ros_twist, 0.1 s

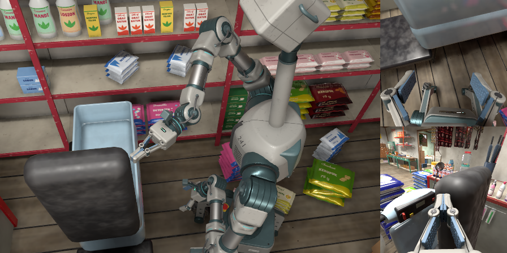R 425 272 1266, 55 83 -1, 83 -55 11, 0. L 308 46 610, 63 5 -77, 3 -100 -4, 96. Base. Camera 213 847 2192, 7 -61 -79, -99 -17 5

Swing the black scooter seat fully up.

right_twist: {linear: {x: -0.039, y: 0.096, z: -0.021}, angular: {x: -0.09, y: -0.11, z: 0.06}}
right_gripper: {position: 0.000}
left_twist: {linear: {x: 0.000, y: 0.000, z: 0.000}, angular: {x: 0.00, y: 0.00, z: 0.00}}
left_gripper: {position: 0.096}
cmd_vel: {linear: {x: 0.000, y: 0.000}, angular: {z: 0.00}}
